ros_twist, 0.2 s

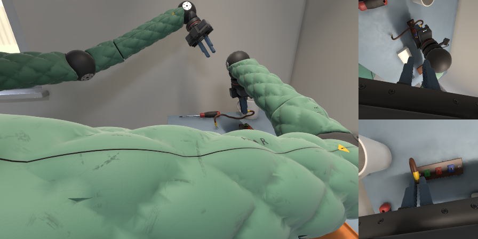R 960 -343 81, 22 -16 -96, -83 -55 -10, 7. L 960 -179 321, -13 -60 -79, 3 -80 60, 19. Camera 204 -468 341, 79 48 -38, 50 -86 -4

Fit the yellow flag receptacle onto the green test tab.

right_twist: {linear: {x: 0.005, y: 0.002, z: -0.050}, angular: {x: 0.01, y: -0.03, z: 0.00}}
right_gripper: {position: 0.000}
left_twist: {linear: {x: 0.000, y: 0.000, z: 0.000}, angular: {x: 0.00, y: 0.00, z: 0.00}}
left_gripper: {position: 0.019}
